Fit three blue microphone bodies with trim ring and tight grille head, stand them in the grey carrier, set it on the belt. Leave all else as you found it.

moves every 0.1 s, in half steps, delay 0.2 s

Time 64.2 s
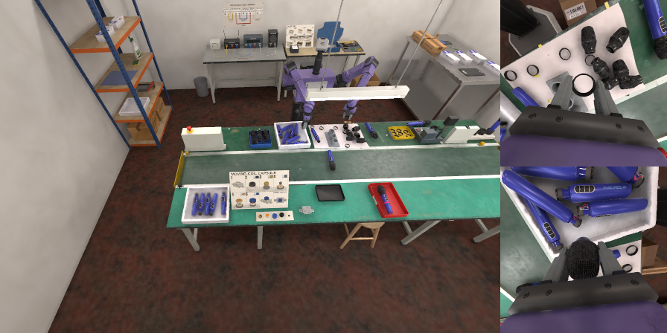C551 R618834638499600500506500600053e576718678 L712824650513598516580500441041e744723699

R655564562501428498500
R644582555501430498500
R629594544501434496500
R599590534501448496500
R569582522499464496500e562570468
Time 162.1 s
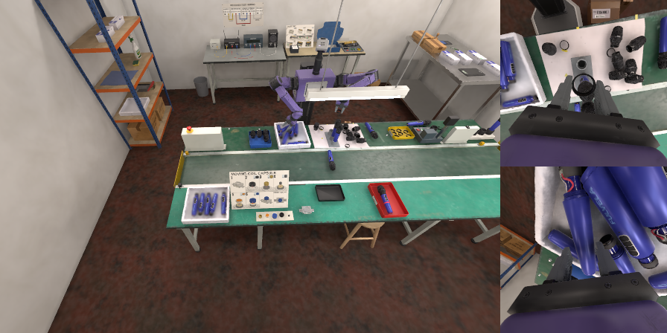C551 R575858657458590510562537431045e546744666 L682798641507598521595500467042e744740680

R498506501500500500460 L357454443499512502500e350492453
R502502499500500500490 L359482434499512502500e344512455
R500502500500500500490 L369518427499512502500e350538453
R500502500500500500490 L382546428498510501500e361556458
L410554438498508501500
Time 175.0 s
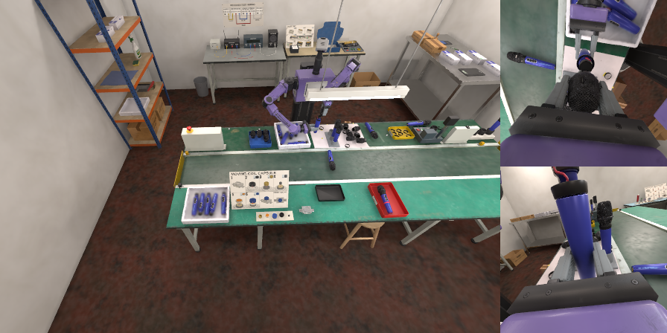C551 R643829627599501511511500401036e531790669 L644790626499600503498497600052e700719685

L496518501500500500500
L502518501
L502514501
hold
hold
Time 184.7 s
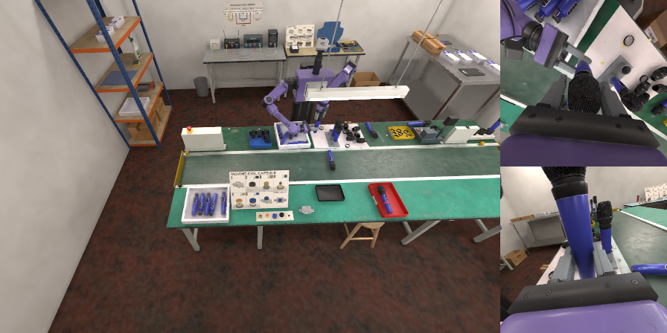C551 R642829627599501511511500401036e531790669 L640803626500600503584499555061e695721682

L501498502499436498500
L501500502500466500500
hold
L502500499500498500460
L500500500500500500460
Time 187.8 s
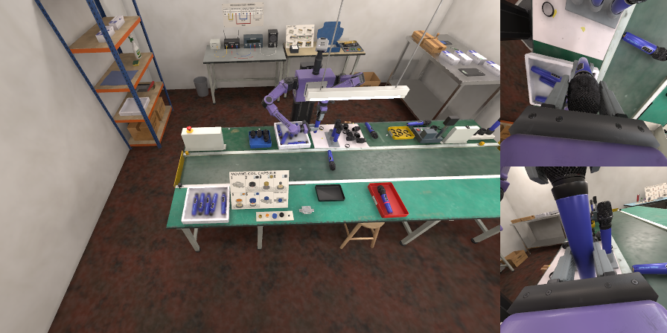C551 R642829627599500511511501401036e531790669 L640803626499600501500501400052e713740666

L501500502501650504500
L501500502501650502500e504562476
L501500502499652502500
L501500502499652502500e498562480
L502500499499650502500
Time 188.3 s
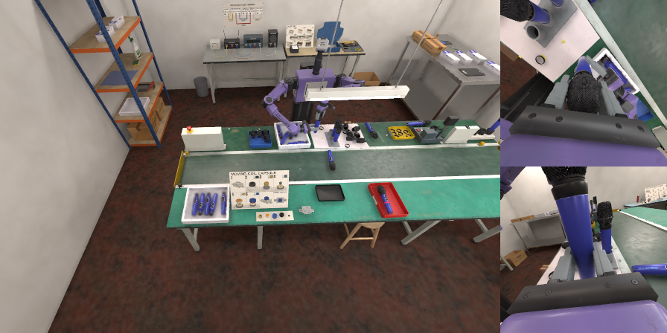C551 R642829627599500511511500401036e531790669 L640803626499600502415500448052e716753661

L502500499499650502500e496566485
L502500499499650502500
L500500500499652502500
L500500500499652502500e487562491
L500500500499650504500
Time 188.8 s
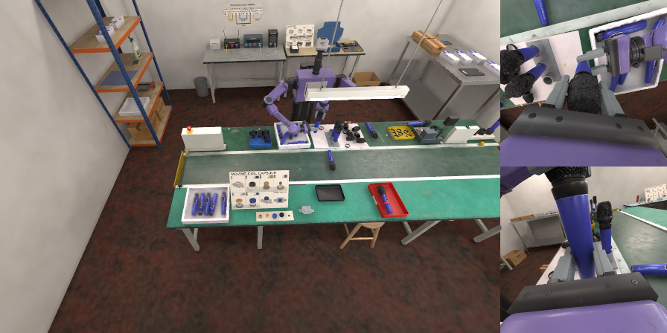C551 R642829627599501511511500401036e531790669 L640803626499600502411498545052e716765657

L500500500499642504500
L500500500499632504500e482554497
L501498502499616502500
L501498502501604502500
L501498502501590502500
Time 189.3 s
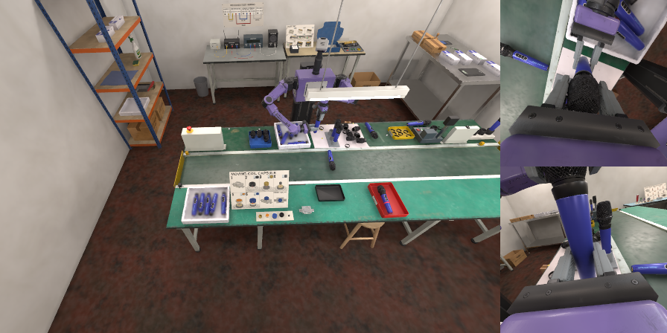C551 R642829626599501510510500401036e531790669 L640803626499600502489498599052e713776656

L498500501501576502500
L498500501501552502500
L500500500500528500490
L501500502500514500490
R501498502498494501500 L501500502500506500490
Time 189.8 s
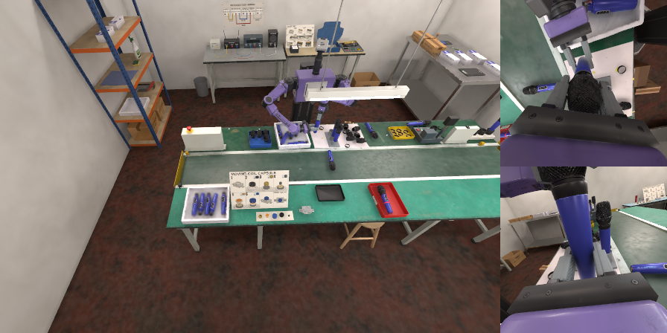C551 R642829626600501509509500400036e531790670 L640803626499600502545498589051e711782656

hold
R501498502500494500500
hold
hold
hold
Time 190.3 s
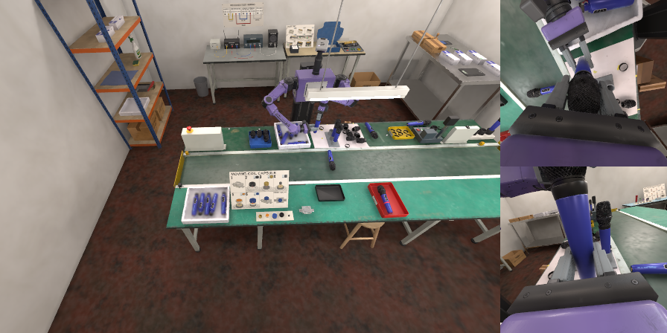C551 R642829626600501510510500400036e531790669 L640803626499600502549499587051e710782656

L500500500500524500500
L500500500500542500500
L500500500500552500500e488520501
L501500502500548500500
L501500502500536500500
hold
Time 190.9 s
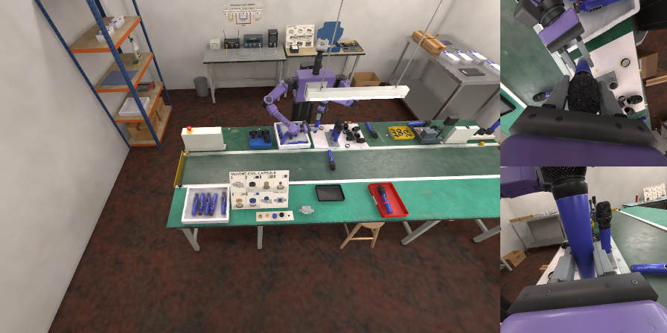C551 R642829626600501509509500400036e531790670 L640803626499600502561499580051e710783656

hold
R501500504500494500500
hold
hold
hold
R501498502498494501500
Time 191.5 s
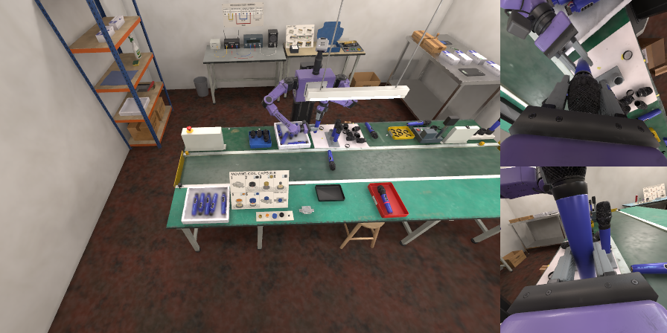C551 R642829626600500510510500400036e531790669 L640803626500600502571499571051e709785656

hold
R501500502500498500526 L501498502500502500500
L510496507500490500500
R496500501500500500500 L521492517500472500500
R479500500 L539484528500444500500
R458498497 L553478539500424500500
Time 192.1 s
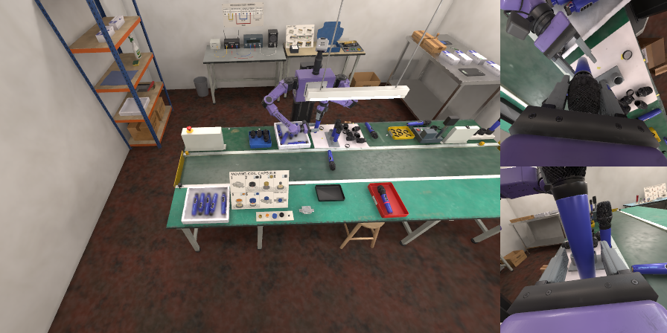C551 R642829627599500510510501401062e531790669 L640803626500600502570499571051e709785656

R430498495 L563472545500410500500
R415498493 L566472550500404500500e593446521
R417500492 L567474552500400500500e586446525
R438502495 L563480555499398498500
R487506499500500506500 L561492560499398498500
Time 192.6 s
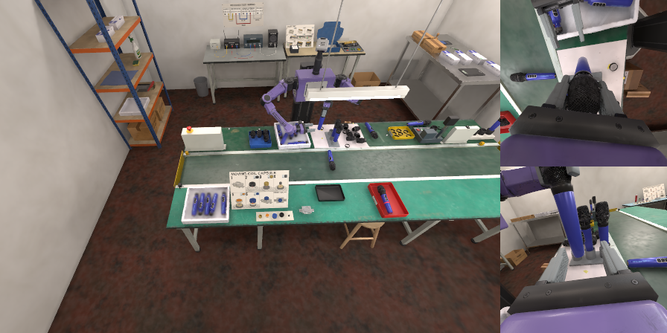C551 R632829626600501510510500400062e528788673 L651799634498600501525500597051e723777658

R540512503498502515500 L557504561499398498500
R593528507497506528500e526494468 L558516556502398499500e572466542
R628542512498508536500 L561524545502398499500e571476544
R647556512497510542500 L567528531502398499500e569486547
R651564513498510544497 L571532517502398499500
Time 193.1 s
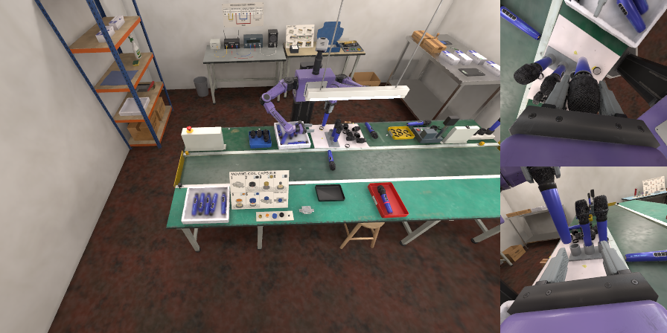C551 R634832626599509509509500400062e527787674 L662799645499600499458500591051e739768665

R645572513496510545500 L576534510501398498500
R630580513498510544500 L576534503501400498500
R601572513498510536500 L574532504501404498500
R571558509499508527500 L567530502500412500500e553500554
R539536506499506517500 L552524502500430500500e541506542
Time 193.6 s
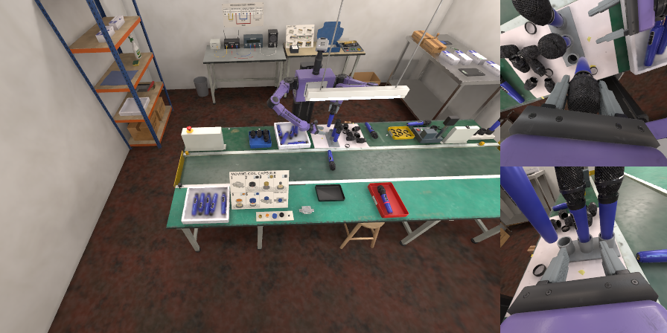C551 R662845628593536503503501400059e543784659 L676805648500600500410500543051e753766675

L538516502500448500500
hold
L510502499499486498500
hold
hold
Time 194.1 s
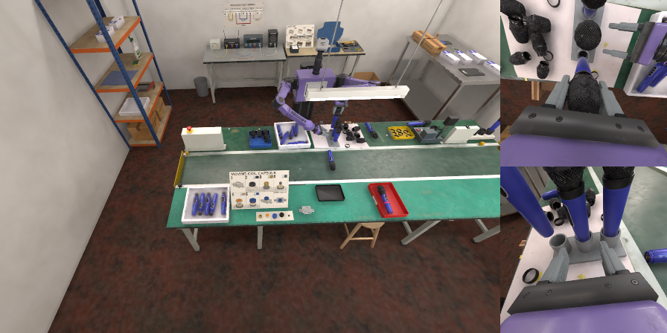C551 R669851629589545500500500400059e553782654 L685810649500600500400500504051e761766683

L500500500
hold
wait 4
L500516494501500502500
L501534487
R499500498 L500550485503500503500
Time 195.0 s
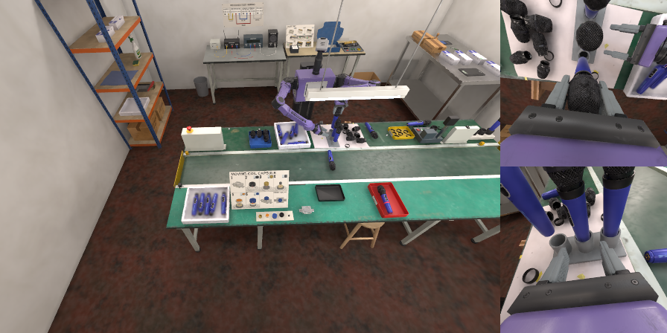C551 R669851629589545500500500400059e553782654 L685810648500600500400500503051e761766683

L501556489
L501558496
L500558500
R501498502 L500554500e502532499
L500548500e502530499
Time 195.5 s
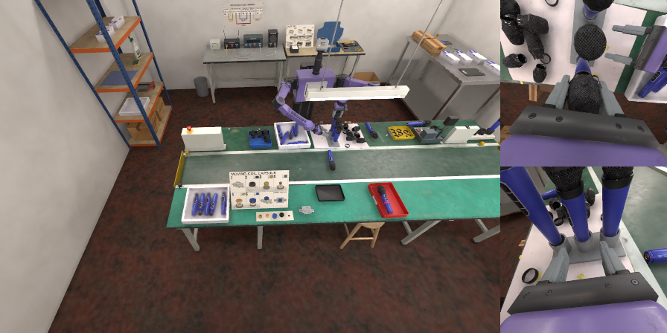C551 R669851629589545500500500400059e553782654 L685818646499600501400499503051e761770683

L500538500e502528499
L500528500
L501516502
hold
hold
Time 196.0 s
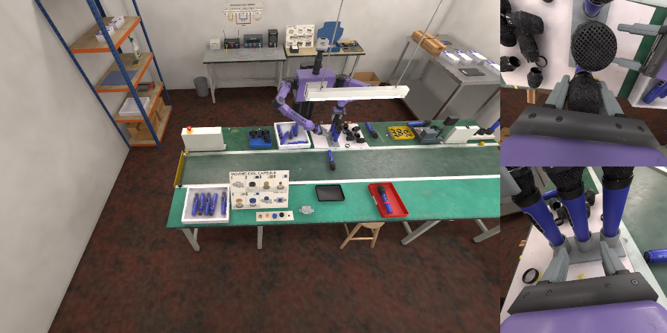C551 R669851629589545500500500400059e553782654 L685828646499600501400499503051e761776682

L500504500
hold
hold
L500500500
hold
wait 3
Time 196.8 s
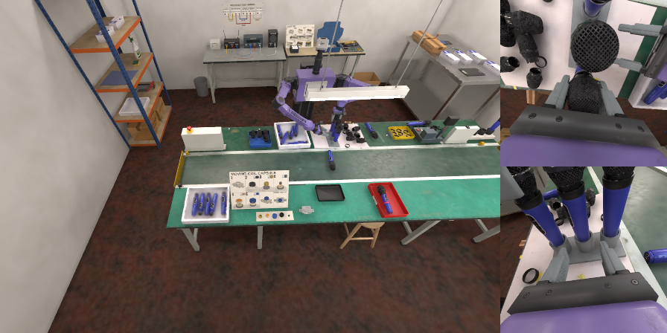C551 R669851629589545500500500400059e553782654 L685828646499600501400499503051e761776683

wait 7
L500500500500500500515
hold
hold
hold
R502502499
R513512501
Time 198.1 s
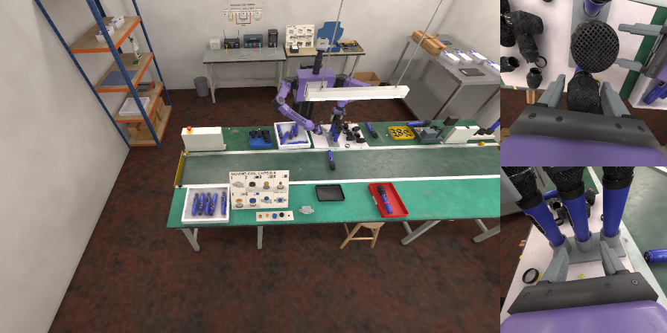C551 R669851629589545500500500400059e553782654 L685828646499600501400499503066e761776683

R528524503 L500498500
R542536503 L500482500
R552540502500502500500 L500460500
R554538501 L500430500
R552532500 L501408502
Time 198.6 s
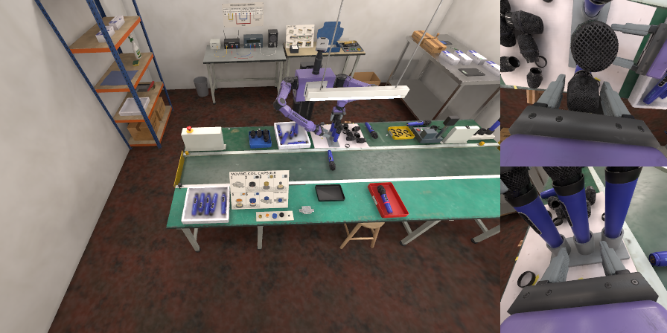C551 R673854629589545500500500400059e556784653 L685827646499600501400499503066e761776683

R548528501 L501388502e494442502
R546524500 L504380501499500498500e492440502
R544522500 L535392500e511454524
R539520499 L574414498
R527514501 L615448496
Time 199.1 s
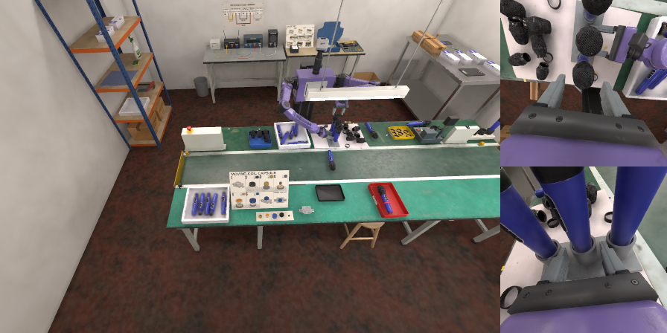C551 R683861629589545499499500400059e565791651 L686808646499600501400499503066e761767683

R517508501500500500460 L643474497
R506502500500500500460 L655496496499500498500
R502500499500500500460 L656508493
R502500501500500500490 L648522487
R502500501500500500490 L638532482
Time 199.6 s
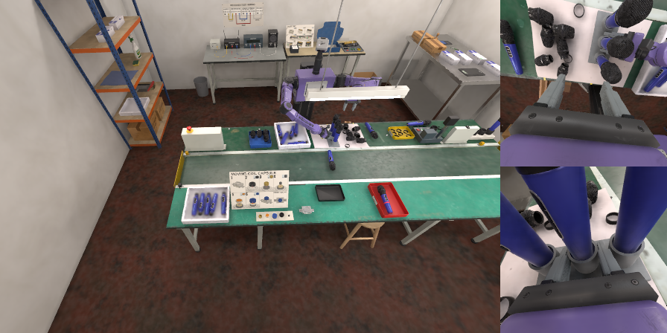C551 R688863629589545499499500400050e570794651 L709799646499600500400499503066e769765697

R502500501500500500490 L612536483
R502498501 L583532485
R501480502 L550520492
R501456502
R500430500 L508504500
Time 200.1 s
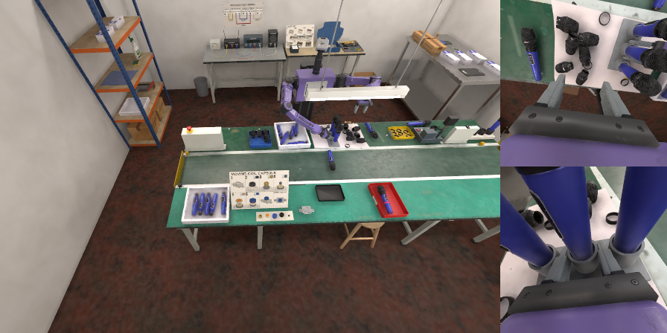C551 R688863629589546499499500400050e570794650 L732804643499600500400499503066e775770711

R498414499
R490408493499502498500 L499500502
R478414481499508498500
R454432457499520498500
R432454436499534498500
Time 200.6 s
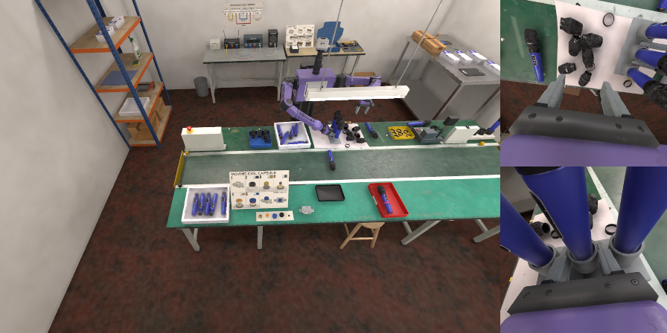C551 R687850629589546499499500400050e569784649 L734805642500600500400500503066e775771712

R413474421499544498500
R405486413499548498500
R400494412500550500500
R400496410500550500500
R400498412500548500500
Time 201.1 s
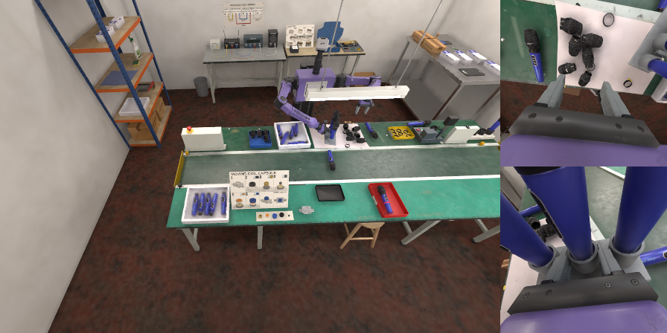C551 R674843615586546477474500403050e557779652 L734805642500600500400500503066e775771712

R400498412499548498500
R398498412499548498500
R398498412499548498500e461520525
R398498412498546501500e465516524
R401498414498544501500e472512520
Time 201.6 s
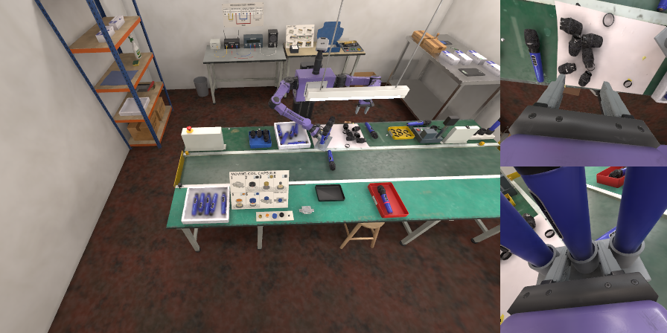C551 R654844598574546451444501417050e545784658 L734806642500600500400500503066e775771712

R401498414498542501500e480512516
R398498412498540499500e485512513
R399500414499540498500
R399498414499540498500
R399498416499540498500
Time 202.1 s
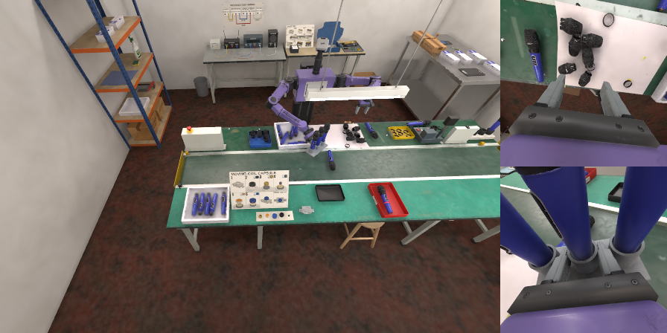C551 R635844580556546431423500437050e540787661 L734806642500600500400500503066e775771712

R399500416498540501500
R400504418498540501500
R404512419498540501500
R421528435498532501500
R441548452498522501500
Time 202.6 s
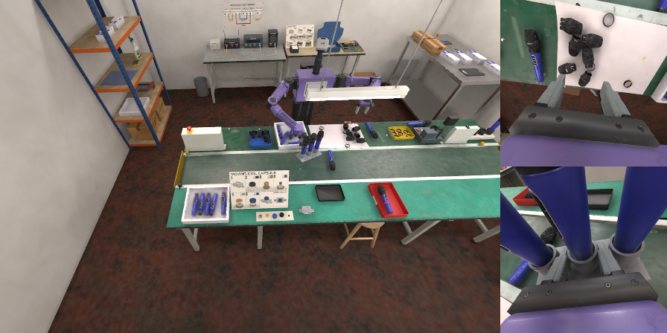C551 R615846563536546419408500460050e540788662 L734806642500600500400500503066e775771712

R466564476498512501500
R485572490
R496572499
R501566502
R501550504
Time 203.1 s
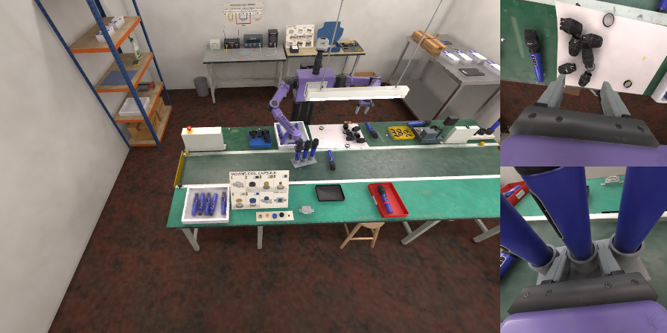C551 R605857554525546415404500472050e544795661 L734806642500600500400500503066e775771712

R504534505
R501522504
R503516503
R501510504
R501506504
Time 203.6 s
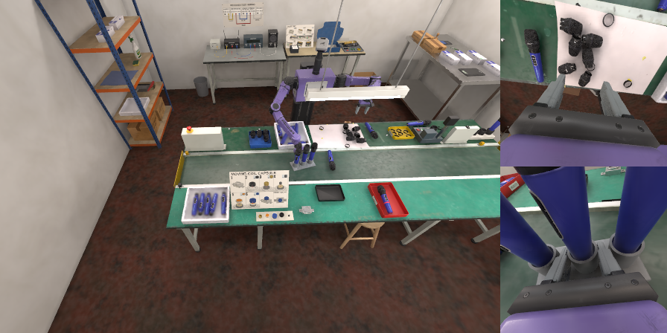C551 R605866554525546415404500472050e547802661 L734806642500600500400500503066e775771712

hold
hold
R500498500500500500500
hold
hold
hold
R501496502
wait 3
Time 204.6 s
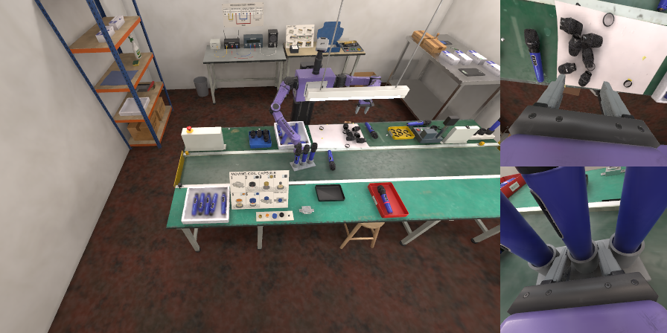C551 R605866554525545414404500472050e547803662 L734805642500600500400500503066e775771712

hold
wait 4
R501498502500500500510
R501498502500500500508
hold
hold
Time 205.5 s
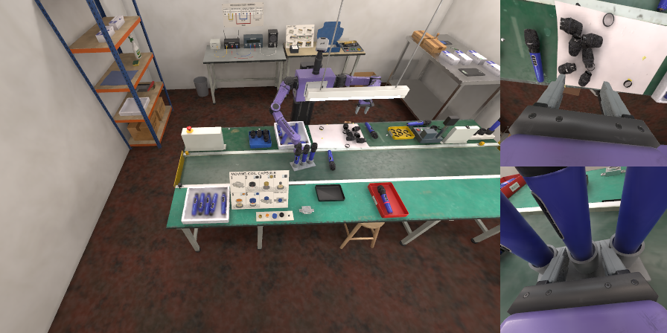C551 R606866554525545414404500472059e547803662 L734805642500600500400500503066e775771712

R496500507
R493496525
R488488545
R484478561
R482466568
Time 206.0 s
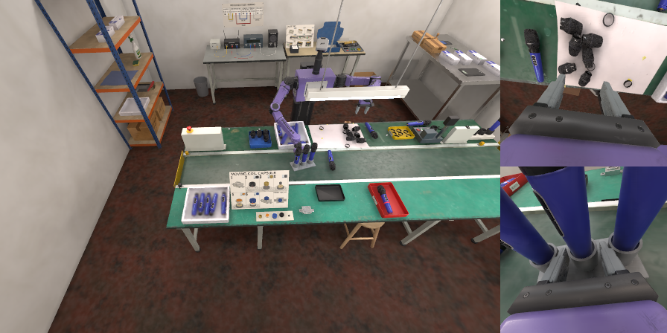C551 R605866556525545414404500472058e546802662 L734806642500600500400500503066e775771712

R480458570
R481446572
R478428577
R477408581
R476396584
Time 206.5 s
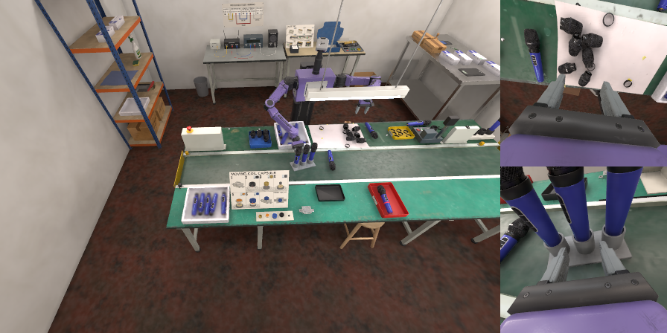C551 R601859570525545414404500473058e535798669 L734805642500600500400500503066e775771712

R479398579
R483416563
R488440545
R494466524
R497484511
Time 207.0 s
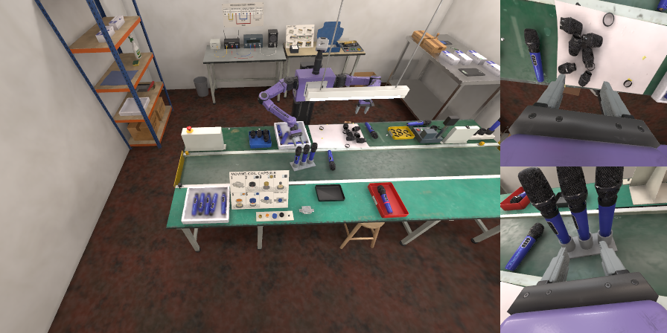C551 R597840584525545414404500473058e522787680 L734805643500600500400500503066e775771712

hold
hold
hold
hold
hold
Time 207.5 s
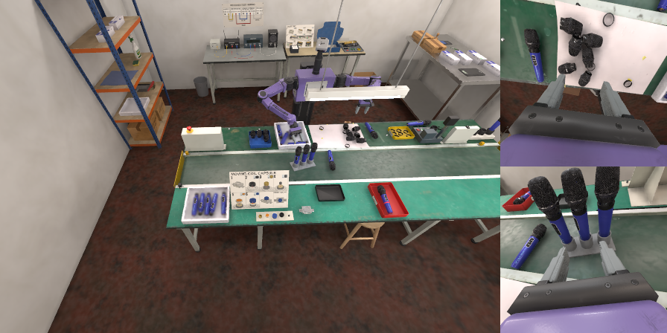C551 R596837587525545414404500472058e520785682 L734805642500600500400500503066e775771712

hold
hold
hold
hold
hold
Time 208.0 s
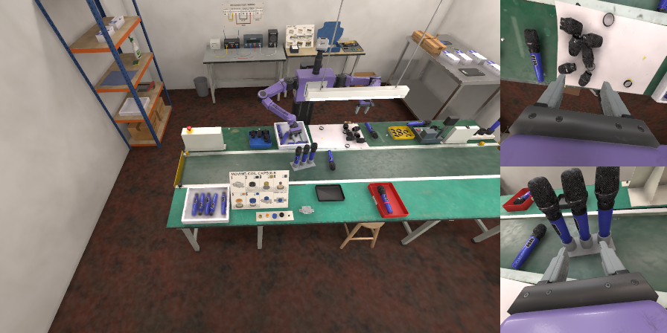C551 R596837587525545414404500472058e520785682 L734805642500600500400500503066e775771712

done
